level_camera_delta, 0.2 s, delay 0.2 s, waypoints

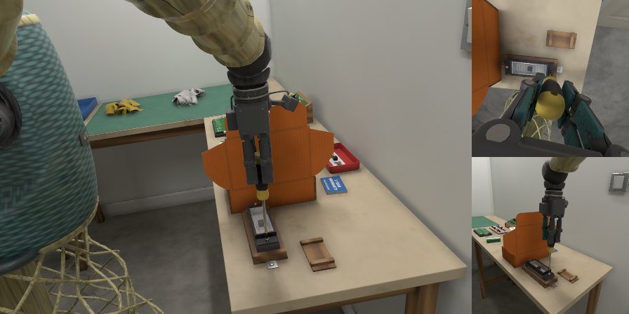R 7 333 645, 1 100 1, -7 1 -100, 31. Camera 549, -5 42 91, 99 12 0

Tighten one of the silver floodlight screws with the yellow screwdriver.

R500504500500539501491
